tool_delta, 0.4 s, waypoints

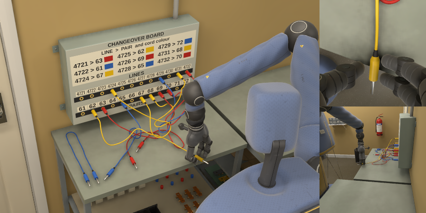R 202 1290 1384, 14 98 11, 64 -17 75, 23, tips 0 -24 177, 15 22 178, -15 22 178. Base. Camera 1312, 2 60 80, 100 -3 0

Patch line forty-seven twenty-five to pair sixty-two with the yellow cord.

R499500504500500500498t500502500i500498500m500498500 B500500501
